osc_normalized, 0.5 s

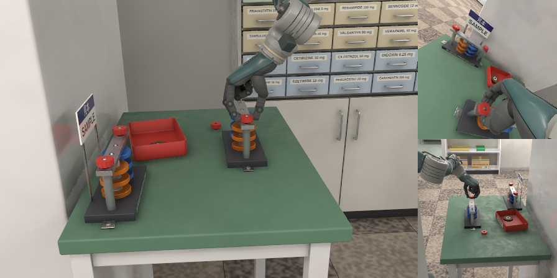R 482 56 116, -1 0 -100, 100 -5 -1, 21, tips 10 24 124, 24 61 125, 6 61 125, -10 43 56, -22 42 51. Camera 452 920 406, 12 -92 -37, -99 -12 -3

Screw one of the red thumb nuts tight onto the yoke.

[0.012, -0.027, 0.221, -0.010, 0.002, 0.077, 0.16, 0.014, -0.061, 0.001, 0.007, 0.086, 0.001, -0.006, 0.094, -0.003, 0.001, -0.014, 0.026, 0.003, -0.010, 0.017]
